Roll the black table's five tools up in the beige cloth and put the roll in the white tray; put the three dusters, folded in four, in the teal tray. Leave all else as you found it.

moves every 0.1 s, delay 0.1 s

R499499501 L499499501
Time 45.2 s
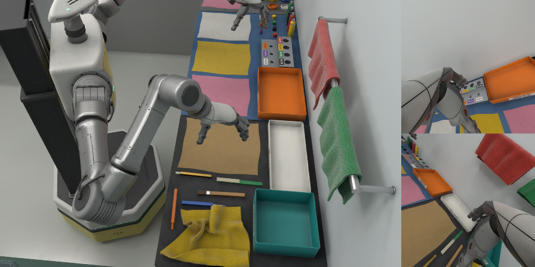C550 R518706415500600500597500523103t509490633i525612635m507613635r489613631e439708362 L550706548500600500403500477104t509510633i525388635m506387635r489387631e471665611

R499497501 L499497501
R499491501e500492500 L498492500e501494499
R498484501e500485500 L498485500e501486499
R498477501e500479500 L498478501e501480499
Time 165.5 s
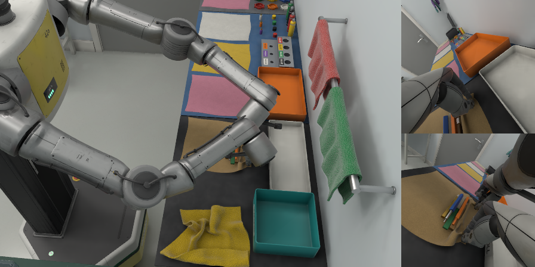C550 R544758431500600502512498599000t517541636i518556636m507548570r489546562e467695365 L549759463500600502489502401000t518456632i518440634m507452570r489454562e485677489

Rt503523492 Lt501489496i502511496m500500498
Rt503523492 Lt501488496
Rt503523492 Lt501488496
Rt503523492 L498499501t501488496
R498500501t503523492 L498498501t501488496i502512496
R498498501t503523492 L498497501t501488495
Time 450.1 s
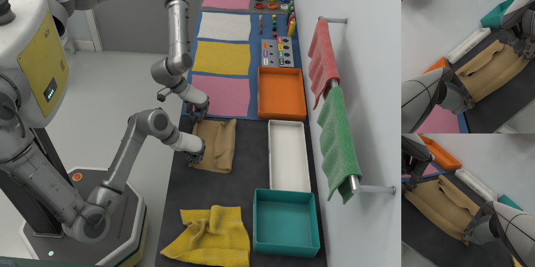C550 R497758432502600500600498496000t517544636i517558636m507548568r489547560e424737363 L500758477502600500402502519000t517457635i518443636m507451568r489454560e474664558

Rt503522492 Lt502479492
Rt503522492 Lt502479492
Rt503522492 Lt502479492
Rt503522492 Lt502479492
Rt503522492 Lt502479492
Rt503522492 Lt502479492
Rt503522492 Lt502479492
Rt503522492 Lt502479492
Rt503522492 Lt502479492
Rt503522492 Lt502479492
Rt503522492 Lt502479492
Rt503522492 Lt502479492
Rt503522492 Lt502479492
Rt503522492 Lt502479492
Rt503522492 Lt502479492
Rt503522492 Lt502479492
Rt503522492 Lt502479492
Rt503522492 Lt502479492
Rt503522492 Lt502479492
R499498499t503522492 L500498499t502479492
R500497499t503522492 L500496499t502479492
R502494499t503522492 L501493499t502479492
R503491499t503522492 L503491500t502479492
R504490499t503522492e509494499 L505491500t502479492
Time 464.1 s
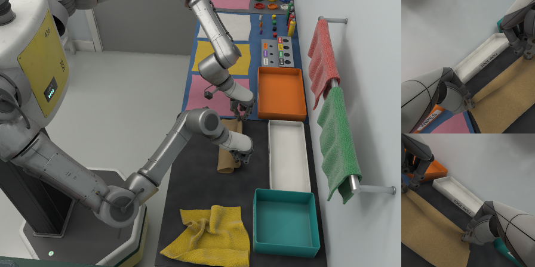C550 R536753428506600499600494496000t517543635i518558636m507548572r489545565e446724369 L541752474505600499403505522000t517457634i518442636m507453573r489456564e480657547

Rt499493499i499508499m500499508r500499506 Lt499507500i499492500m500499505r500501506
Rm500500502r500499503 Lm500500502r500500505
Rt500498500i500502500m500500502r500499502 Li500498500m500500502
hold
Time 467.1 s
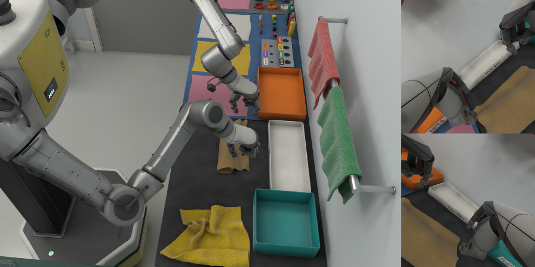C550 R536742425505600499600495498023t514523634i516578635m507547581r489543571e448720364 L542743471505600499402505521035t513484634i516414635m507452580r489456571e481651546

R483488477500496500500 L487497482501497501500
R482488477500496500500 L487497481501497501500
R482488477500496500500 L488498481500497501500t500501500i500499500
R479488478500496501500 L488500482500497501500t499504500i500496500
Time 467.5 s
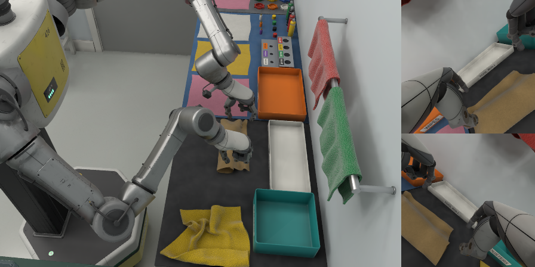C550 R529737416506600500600494504023t514523634i516578635m507547581r489543571e443721354 L537742463504600499402504517039t512487634i516411635m507452580r489456571e484652541

R477488479500496501500e488497475 L488501484t499507500i500492500
R475489480500496501500e487497475 L487501484500498500500t499508500i500491500
R474489480500496500500e485497476 L487501484500497500500t499506500
R474489480500496500500 L488502484501497501500
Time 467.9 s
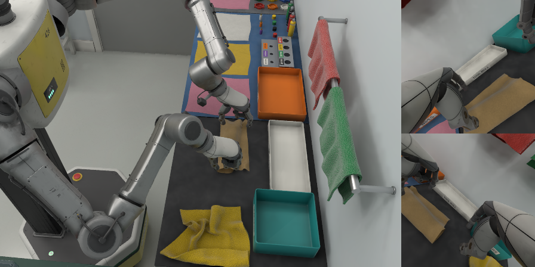C550 R520732407506600501599494510023t514523634i516578635m507547581r489543571e436720343 L532742456503600499401503513051t511494634i516403635m507452580r489456571e485653535

R474489480499496501500 L488503485501498501500
R476490482500496501500 L489503486500498500500
R479491485500497501500 L490502489500498500500
R486493490500498501500 L492501492
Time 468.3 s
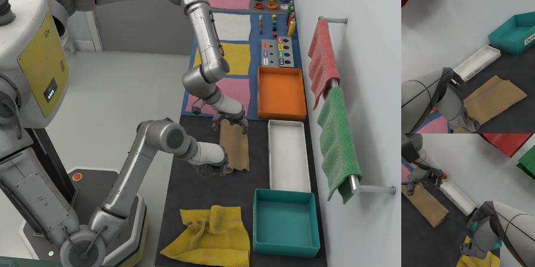C550 R509728399506600501599494515023t514523634i516578635m507547581r489543571e428719334 L528744450502600500401502510053t511496634i516401635m507452580r489456571e487655530

R492496494 L495500496
R496498498
L499499500
hold
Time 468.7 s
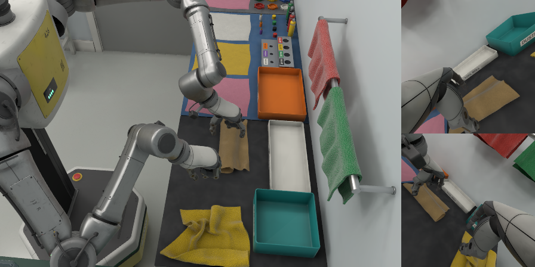C550 R506727396505600501598495517023t514523634i516578635m507547581r489543571e427719333 L526744448502600500400502509053t511496634i516401635m507452580r489456571e487656529

hold
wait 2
R499499502 L499499502
hold
L499500502
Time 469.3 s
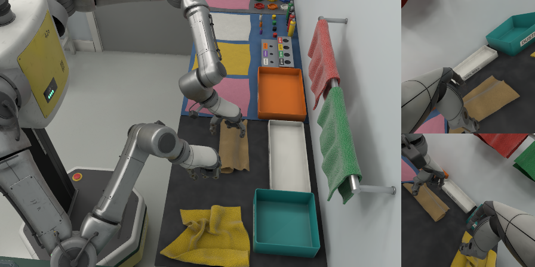C550 R506727396505600501599495516023t514523634i516578635m507547581r489543571e427719333 L526744448502600500400502509053t511496634i516401635m507452580r489456571e487655529

hold
L499499501
hold
Li500499500m500501501
Lt499504500i502496501m499500513r500501505
Lt499508500i505493501m498485537r499500526
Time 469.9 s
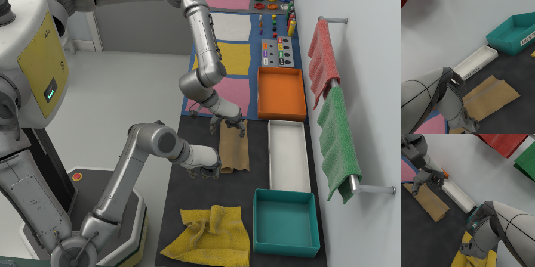C550 R506727396505600501599495516023t514523634i516578635m507547581r489543571e427719333 L526744448502600500400502509053t511496634i516401635m507453581r489456571e487655529

Lt498512499i506493501m498461550r498471554
Lt498510499i507491499m500438540r498441554
Lm501456520r500440532
Li502496499m502475503r501461507
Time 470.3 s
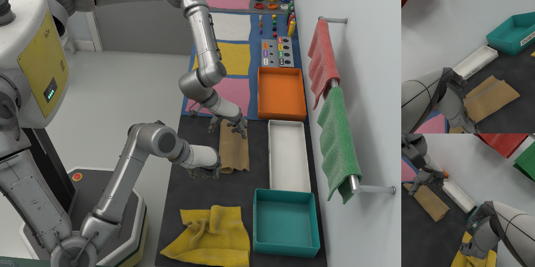C550 R506727396505600501599495516023t514523634i516578635m507547581r489543571e427719333 L526744448502600500400502509095t509509633i524390636m505406635r487418631e487655529

Lm501489499r501482498
Lr501489499
Lt501494501i500503501m500504500r500503499
Lt501493501i500507501m500506500r500504500
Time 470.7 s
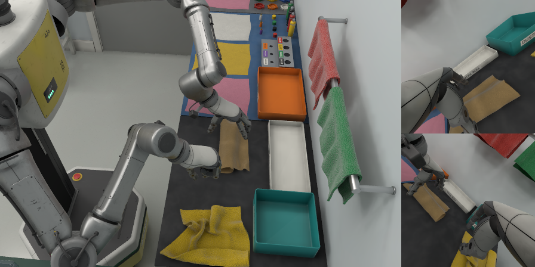C550 R506727396505600501599495516023t514523634i516578635m507547581r489543571e427719333 L526744448502600500400502509104t509510633i525388635m507388635r489389632e487655529

L499500500t501494500i500510500m500505500
Lt501496500i500508500m500504500r500503500
Lt501496500i500502499m500505500r500505500
L499499501t500498500m500501500r500504500
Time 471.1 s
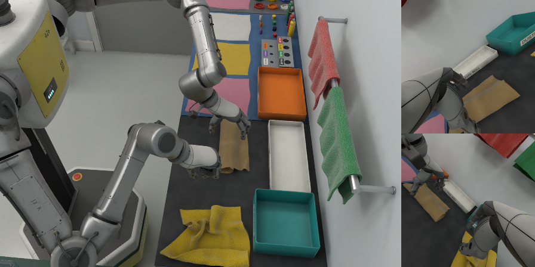C550 R506727396505600501599495516023t514523634i516578635m507547581r489543571e427719333 L526744448502600500400502509089t510502634i525398636m507396635r488396631e487656529

Lt500492501i500503500m500501500
Lt500499500i500501500m500501500
L499500501t500496500i500502500
L499501501t500502499i500499500
